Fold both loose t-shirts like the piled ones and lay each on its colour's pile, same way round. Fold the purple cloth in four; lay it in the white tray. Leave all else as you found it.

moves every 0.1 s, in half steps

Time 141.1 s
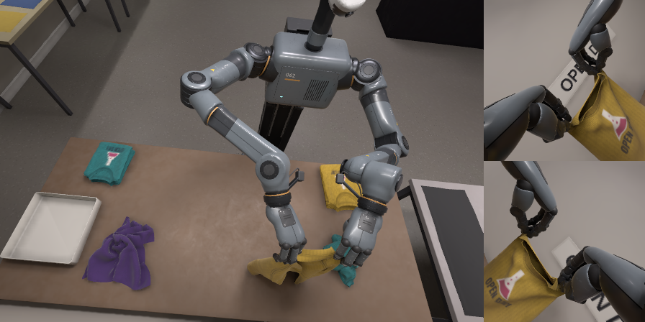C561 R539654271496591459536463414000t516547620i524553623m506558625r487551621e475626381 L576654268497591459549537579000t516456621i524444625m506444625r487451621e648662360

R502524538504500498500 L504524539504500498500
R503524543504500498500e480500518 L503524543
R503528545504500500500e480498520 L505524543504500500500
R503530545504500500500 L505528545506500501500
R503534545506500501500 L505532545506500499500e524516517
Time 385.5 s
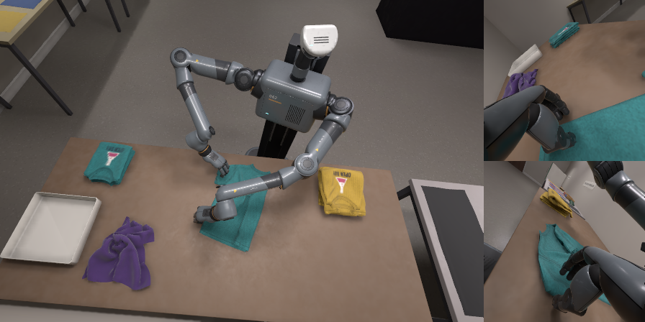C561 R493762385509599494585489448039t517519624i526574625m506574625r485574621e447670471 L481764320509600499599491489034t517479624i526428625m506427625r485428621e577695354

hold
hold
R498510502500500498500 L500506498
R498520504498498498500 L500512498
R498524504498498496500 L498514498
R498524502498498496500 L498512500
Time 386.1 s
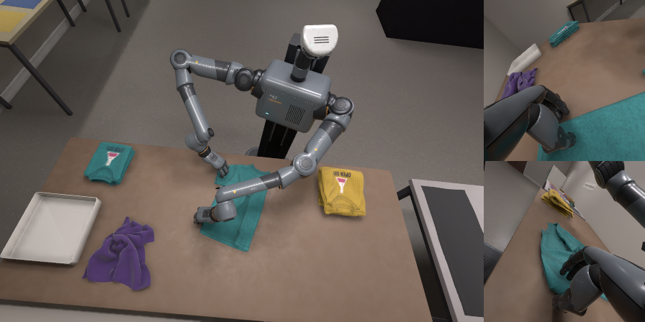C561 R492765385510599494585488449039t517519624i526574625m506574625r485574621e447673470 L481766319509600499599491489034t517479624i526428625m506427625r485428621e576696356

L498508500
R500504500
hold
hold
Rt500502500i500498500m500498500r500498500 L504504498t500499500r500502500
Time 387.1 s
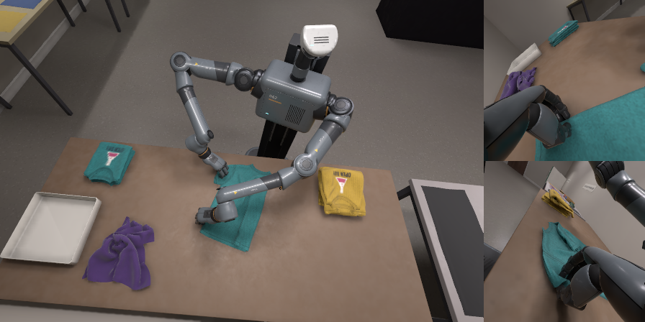C561 R493767385512599494585487450012t518537620i525563623m506568623r486567621e446674470 L482767319509600499599491488008t518461620i525438623m506434623r486434621e577696355

R504500498t501514495i499490498m500493499r500496500 L506502499i499509498m500507499r500504500
R504500498m500495499r500495500 L506500499m500505499r500505500
R504500498t501506499m500496500r500495500 L506500499t500495499r500505500
R504500498t501505499m500496500r500496500 L506500501t500498500m500502500
R504500498t500504499r500497500 L506500501t500499501i500505499r500503500
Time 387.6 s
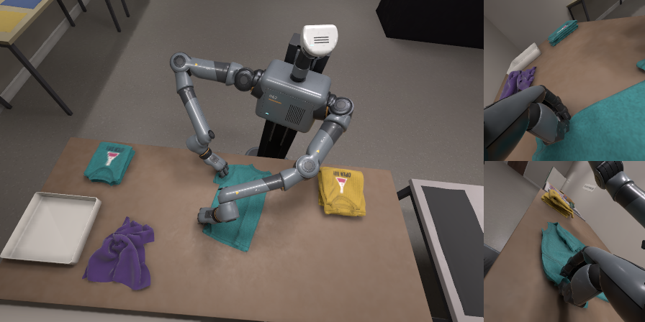C561 R494767385512599493585486450001t518543619i525560623m506561623r486560621e446675469 L483767319509600499599491488000t518454619i525442623m506441622r486441621e579697354

R504500498t500505498i499492498m500496499r500497500 L506500499t500498500i500505499m500502501r500503500
R502500498 L506500499i500505499
R502500496t501509497i499490497m500496499r500498500 Lt501494498i499506498m500503500r500502500
R502502496t502514495i499488496m500495499 L504502498i499506498r500502500
R504502498m500495498r500499500 L506502499t501495498r500502500
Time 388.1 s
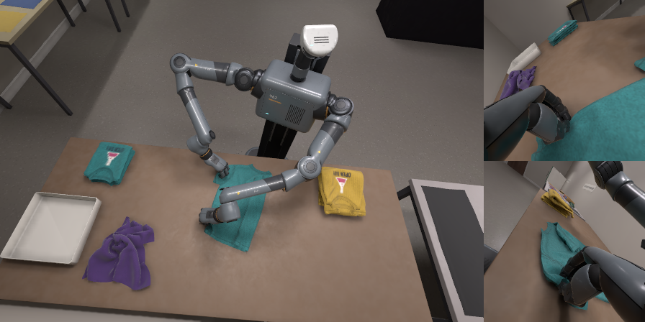C561 R495767384512599493585486450000t518543620i525560624m506559624r487557621e446675469 L484767319509600499599491489000t517455620i524443623m506443623r487444621e581697353

Rr500498500 Lt501496499i500505499
Rt501511495i499488496m500495498 Lt501498499
Rt501509497i499489497r500498500 Lt501498500i500504499m500501500r500501500
Rt502514494i499486495m500494498 Lt501493498i499507498m500503500
Rt502515494 Lt501492497m500503499
Rt502518492i499485494m500493497r500499500 Lt502484493i499511496m500505498r500501500
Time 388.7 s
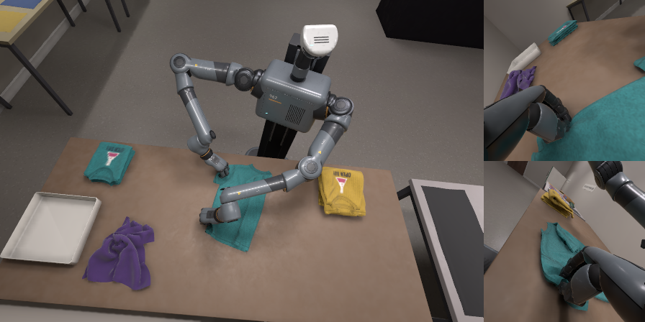C561 R495767384512599493585486450000t518543621i525559624m506558624r487554621e446676469 L485767319509600499599491489000t517454620i524446623m506444624r487446621e581697352

Ri499484494 Lt503483492i499511496m500506498r500502500
Li499511495m500506497
Rm500492497 Lt503483492i499512495m500507497
Rt502519491r500499500 Lr500501500
Ri499483493
Li499513494m500507497r500501500
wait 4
R504492498500500502500 L502496498500500502500
R508482497502500504500 L504492498500500504500
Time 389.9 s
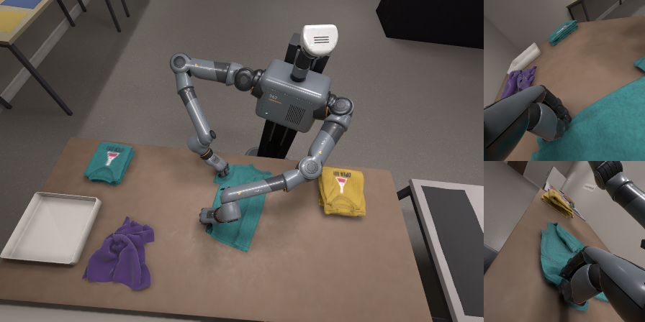C561 R495767384511599493585487450000t518543621i525559625m506558624r487553621e446675469 L485767319508600499599492488000t516452620i524446623m506445624r487449621e582697352

R515470494503500506500 L508486497501500506500
R519464492505500507500 L511480495501500508500t504483492m500507497
R523462491505500507500 L511480493501500510500
R525464491505500509500m500492497 L511482495501500510500r500501500
R527470491505500509500 L513484495501500508500i499514494
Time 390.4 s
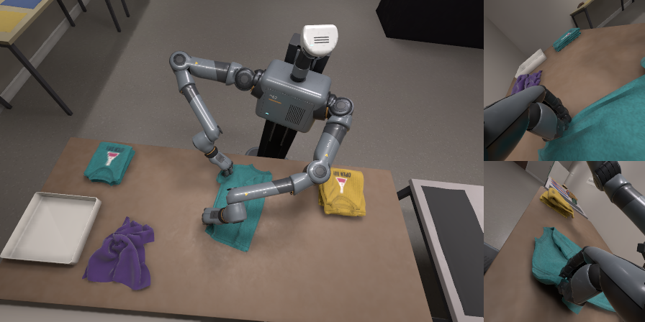C561 R499759382506600497586494449000t517543621i525559625m506557624r487553621e446672467 L487763318502600500599498488000t516452620i524446623m506445624r487449621e590697348

R529472489503500508500r500499500 L515484494501500508500
R532474488503500508500t503520491 L515486492501500510500m500508496
R532474488505500509500 L517486492501500510500
R536476486505500509500 L519488492501500508500
R538480484505500509500i499483493 L517488492501500508500
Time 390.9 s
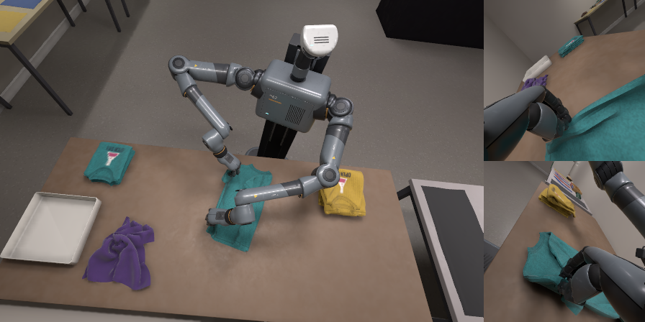C561 R508751379496600502586504449000t517543621i525559625m506557624r487552621e445674461 L491759316493600500599507488000t515452620i524446624m506445624r487450621e599698345

R540486487505500509500 L517492492503500510500e529500493
R540492487505500509500 L519496490503500510500
R540498485505500509500e505522444 L521500490501500510500
R540504485505500509500 L521502492501500510500
R542506485505500511500 L521502490501500510500
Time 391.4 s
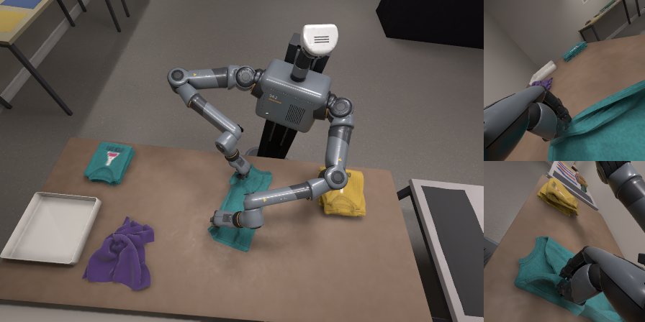C561 R518749375488599507585514450000t517543621i525558625m506557624r487552621e446681448 L496759313483599502598517489000t515452620i524446624m506445624r487450621e607699344

R542510485507500511500 L519504490501500510500
R538514484507500509500 L519506490501498510500
R536516486505500509500 L517506492501500510500
R534518488505500511500t503521490 L515508492501500510500
R531524490505500511500 L515512494503500510500
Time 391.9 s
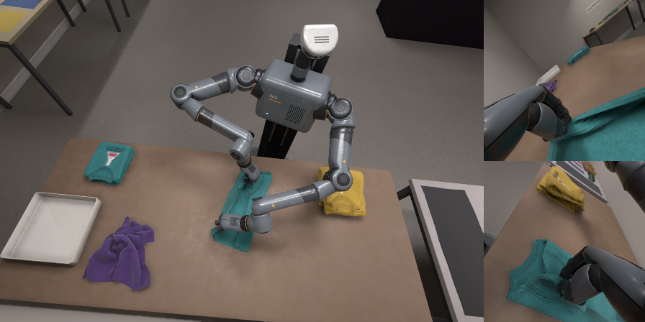C561 R528753371478597513583525451000t517542621i525558625m506557624r487552621e450689433 L500760311474597503596526489000t515452620i524446624m506445624r487450621e613704345

R527530491505500509500 L513514493503500510500
R525532491505500509500 L513516493501500510500
R521530492503498508500 L509514495501500508500
R515522496503498506500 L506510497501500506500
R506512499
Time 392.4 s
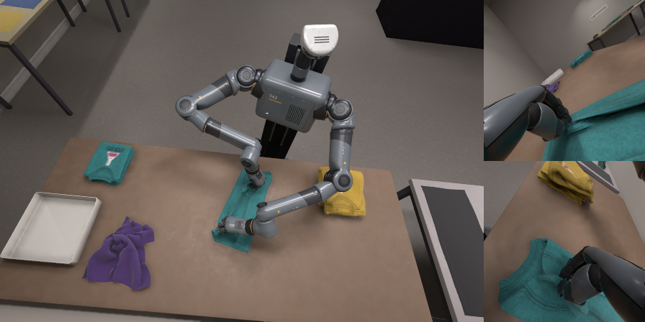C561 R534760369471594517581533452000t517542621i525558624m506557624r487552621e455694423 L503763310467594504594534489000t515452620i524446624m506445624r487450621e616709347

hold
L500500500
L500500500
hold
hold
R500500500498500498500 L506502499498500496500
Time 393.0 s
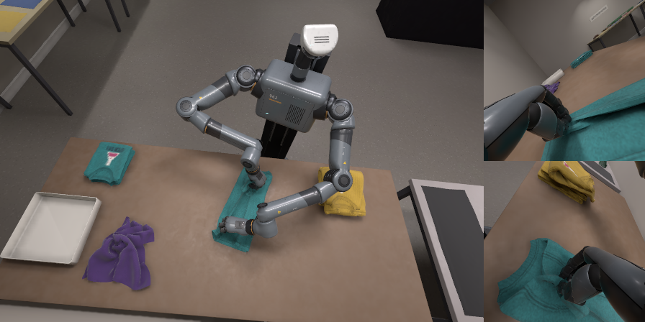C561 R534761369471594518581534453000t517542621i525558624m506557624r487552621e456695422 L503764310466594504593534489000t515452620i524446624m506445624r487450621e616709347

R500500500497500494500t502518492i499485494 L511502495499500492500i499514494
R500500500495500491500t502513495i499488496m500495498 L511500495499500488500t504490495i499510496m500505497r500498500
R500498500493500489500t501511496i499489496 L508500497498500484500t502503500i500502499m500500499r499494500
R500498500491500487500t501507498i499492498m500497499r500502500 L506500499498500484500t501513503i500495500m500496500r499493500
R500496498491500487500t500498500i500498499m500501499r500505500 L502496498498500486500i500496501r499494500
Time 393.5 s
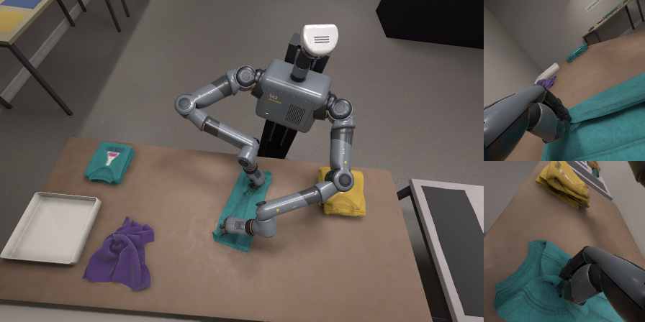C561 R534761368478597513583526451000t517542622i524558625m506557624r487552621e453695427 L506764309476597503596524489000t516454620i524445624m506446623r487446621e615705345

R502496498491500487500t500490502i500504500m500505500r499507499 L502496498498500486500t501513503i501492501m500493501r499492500
R502496498494500485500t500492502i500502500m500503500r499506500 L500498500498500486500t500506501i500496501m500496501r500495500
R502498498492500485500t500488501i501508500m500507500r499509500 L500500500498502484500t500507500i501494500m500494500r499494500
R500500498492500485500t500496500i500503500m500502500r500504501 L500500498498502482500t500503500i500498500m500498500r500498500
R500500500492500485500t500493500i501507500m500506500r499507500 L500500496498502482500t500506500i501495500m500495500r500495500
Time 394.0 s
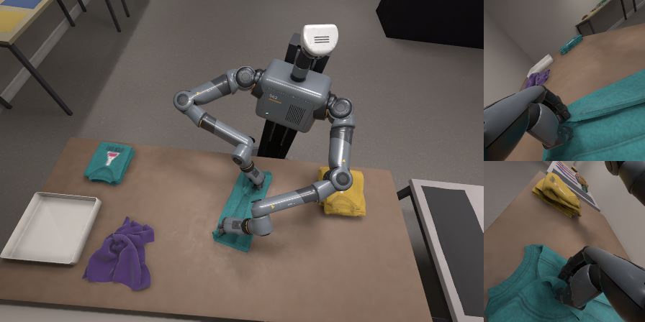C561 R535760367492600505586510450017t517529623i525564625m506563624r486563621e451696434 L507764308491600501599509488017t517470623i525436625m506436624r486436621e611700343

R500500500492500485500t500498500i500502500m500502500r500503500 L502500496498502480500t500503500i500498500m500498500r500498500e472474495
R502500500492500485500t500494500i501506500m500506500r499506500 L503500494498502480500t500506500i501494500m500494500r499494500
R502500498492500485500t500498500i500502500m500503500r500502500 L503500494498502480500t500502500i500498500m500498500r500498500
R504500496492500485500t500496500i500504500m500504500r500504500 L505500493498502482500t500504500i500496500m500496500r500496500
R509500495490500485500e496502516 L507500491496502483500
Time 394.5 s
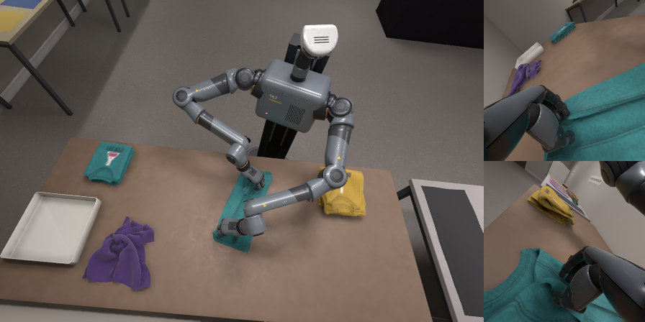C561 R536760367506600497586493450028t517525623i526569625m506569624r485569621e449697441 L508764306509600499599491486027t517475623i526431625m506431624r485431621e603695343

R515502492490500485500m500502500 L509498489497504488500
R519500490491500487500 L514500487499504490500r500499500
R526500487495500491500 L518500486499502492500
R532502486499500494500 L524500485
R536502484 L526500485498500498500
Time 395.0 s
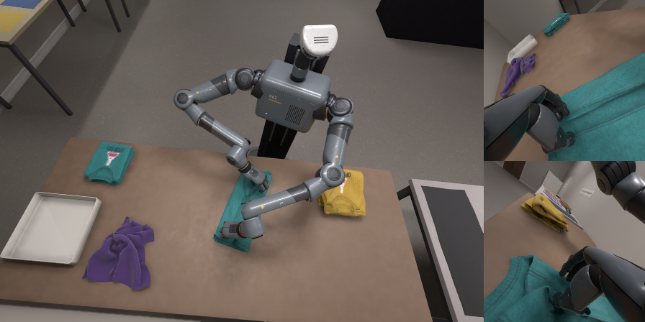C561 R542760363516598491585482450032t517523623i526571625m506571624r485571621e451701440 L513763303518598497597482485031t517477623i526429625m506429624r485429621e601694343

R536502482498500498500 L528500487498502498500
R530500483 L525498489500502496500
R525500489498502498500 L523496491
R515494492500504500500 L519492494500498500500
R509486495502504502500 L517486496500496502500
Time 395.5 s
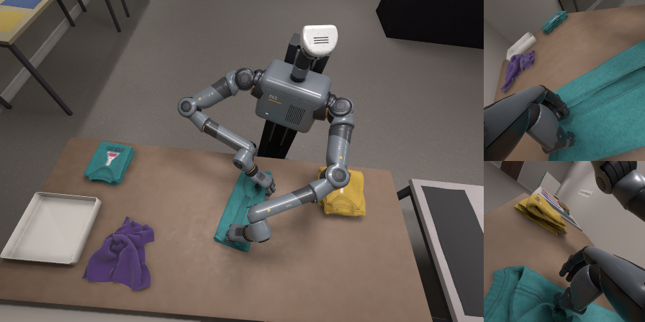C561 R550760360517598490584480450032t517523623i526571625m506571624r485571621e455707435 L519763300520598497597480484031t517477623i526429625m506429624r485429621e605693342

R506474497502506504500 L514474498500492504500
R504470498502506504500 L512468497499492506500e531480492
R502478500 L506476499
L502490500
hold
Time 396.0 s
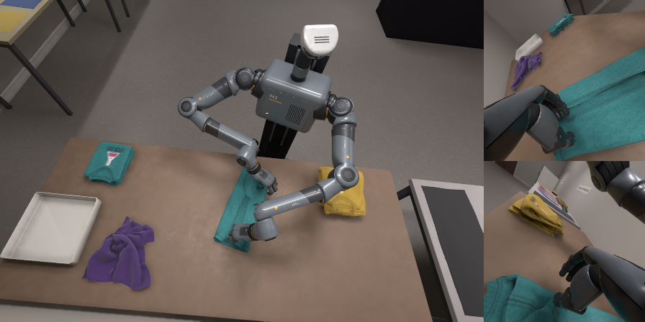C561 R551755359514599491583483446032t517523623i526571625m506571624r485571621e455706433 L522757299517599498598483489031t517477623i526429625m506429624r485429621e611690341

hold
hold
hold
hold
R500482498502504502500 L504484498502496502500
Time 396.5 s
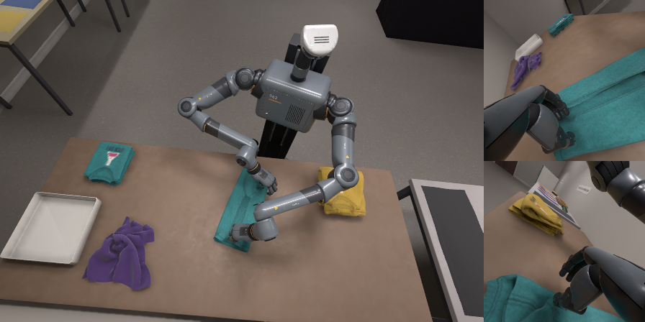C561 R551755359514599491583483446032t517523623i526571625m506571624r485571621e455706433 L521757299517599498598483489031t517477623i526429625m506429624r485429621e611690341

R502466496502506504500 L510468497502492504500
R504464498502506504500 L514464498500492504500
R504472500502508502500 L516472500500494504500
R498476500502508502500 L514478500500494504500
R494478499502508502500 L512482499502494504500
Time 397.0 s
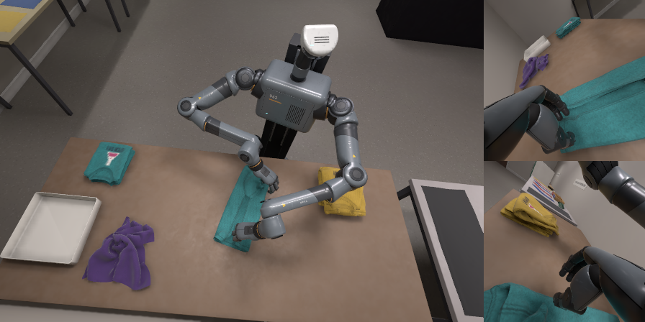C561 R551748359511599492580486441032t517523623i526571625m506571624r485571621e455704431 L524750299513599499599487495031t517477623i526429625m506429624r485429621e618687340

R492480499502508500500 L514484500502494504500
R490482501502508500500 L516484500500492502500
R486482500502506502500 L516484500500494502500
R482480500502506502500 L514482500500494504500
R480480502502508502500 L516484500500494504500
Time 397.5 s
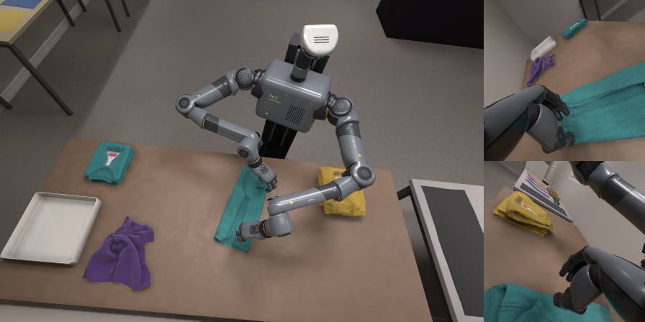C561 R547742359509599493575488435032t517523623i526571625m506571624r485571621e453701432 L528745299510600500600490501031t517477623i526429625m506429624r485429621e625685340

R478482501502508502500 L516486500500494502500
R476482501500508500500 L516486500500494502500
R472484501500508500500 L516486500500494504500
R468486502502508502500 L516486500502492504500
R466486502502508502500 L516488502502494504500
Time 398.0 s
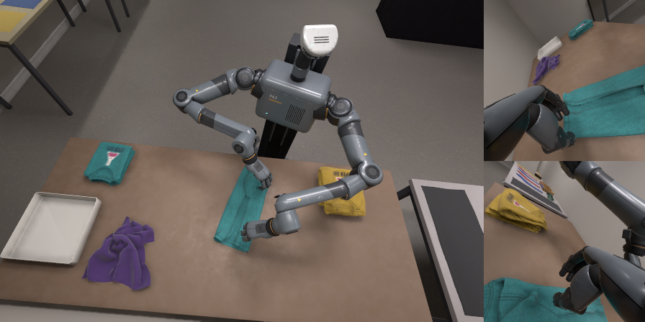C561 R540737359508599493570490429032t517523623i526571625m506571624r485571621e450696437 L532741299506600500600494507031t517477623i526429625m506429624r485429621e632684340

R464486502502506500500 L518490502500494502500
R462486502502506500500 L518490500500494502500
R459488503502508502500 L516490502500494504500
R457490503500508502500 L518492502500494504500e524486505
R455492503502508502500 L518494502500494504500e522486505
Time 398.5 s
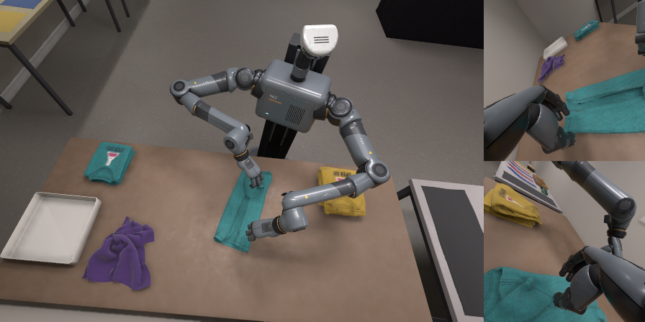C561 R529734360506600494565491425032t517523623i526571625m506571624r485571621e447690445 L537739299503600500599497513031t517477623i526429625m506429624r485429621e638682342

R451492502502508502500 L518494500500494502500e521494507
R449494504502508502500 L518496500500492502500
R451496504502508500500 L518496502502494504500
R459498503 L516498502502496504500
R470498500500504502500 L512500503500496502500
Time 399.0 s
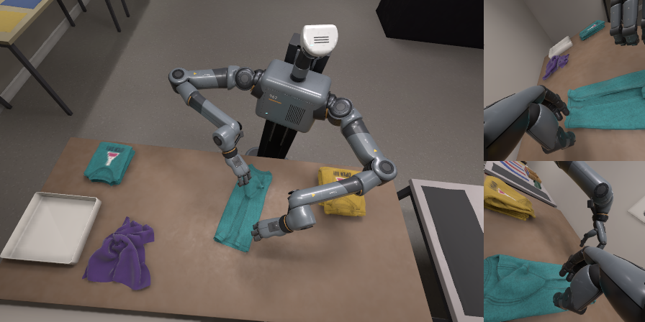C561 R517733361505600495560493420032t517523623i526571625m506571624r485571621e445682454 L541738299500600500598500518031t517477623i526429625m506429624r485429621e644681344

R482500500
R494500501 L502500500
hold
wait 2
L500500500
R500502500e500492498 Le498496500
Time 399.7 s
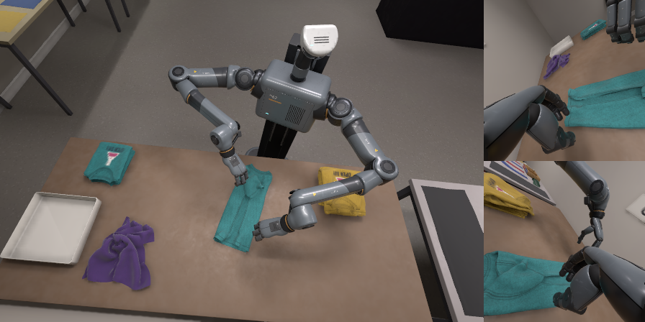C561 R514733361504600495559493420032t517523623i526571625m506571624r485571621e445681456 L542738299500600500598500520031t517477623i526429625m506429624r485429621e645681344

Re500486498
Re500490500 L500502500e498488500
Re500492500 Le498486500
R500502500e502490500 Le498484500
Re502486500 Le496482500
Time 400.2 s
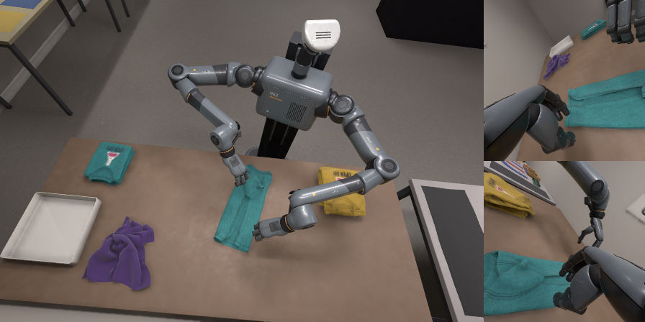C561 R514733361504600495559493420032t517523623i526571625m506571624r485571621e445678455 L542738299500600500598500520031t517477623i526429625m506429624r485429621e644678344

Re502484500 L500500500e496478500
Re502486500 Le496480500
Re502486500 Le496482502
Re504484500 Le496480502
Re504484500 Le494476501
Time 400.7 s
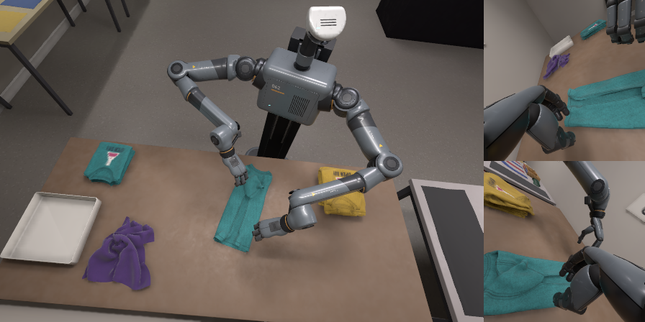C561 R514733361504600495559493420032t517523623i526571625m506571624r485571621e446674455 L542738299500600500598500520031t517477623i526429625m506429624r485429621e643672344

Re504484500 Le494476501
Re504484500 Le494480501
Re504484500 Le494480501
Re506484501 L498498500e492480501
R500500500e506484501 Le492478501
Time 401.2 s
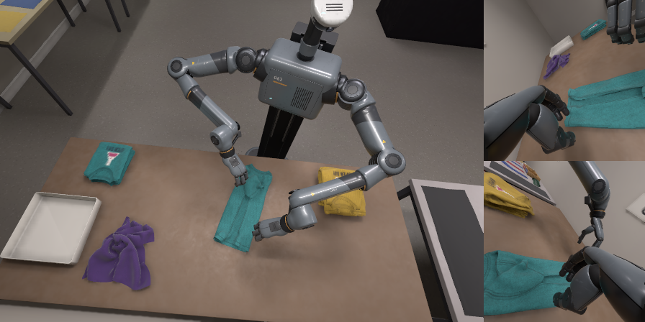C561 R514733361504600495559493420032t517523623i526571625m506571624r485571621e447670455 L542738299500600500598500519031t517477623i526429625m506429624r485429621e641666344

Re506484501 Le492478501
Re506484501 Le492480503
Re508482501 Le492478503
Re506484501 Le494482503
Re504490500 Le496488502
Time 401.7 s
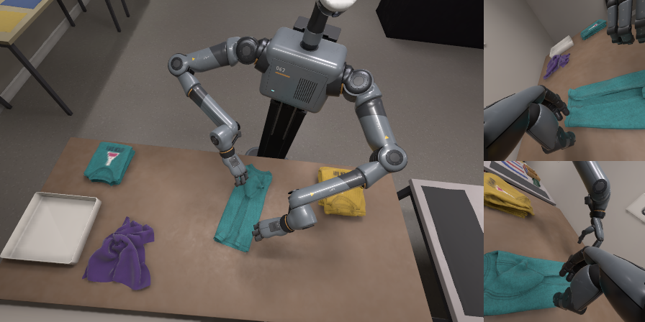C561 R514733361504600495559493420032t517523623i526571625m506571624r485571621e449665455 L542738299500600500598500519031t517477623i526429625m506429624r485429621e639661345

R500498502e502494500 Le498492502
Re502496500 L500498500
hold
hold
R492498485500504500500 L495500495502496500500
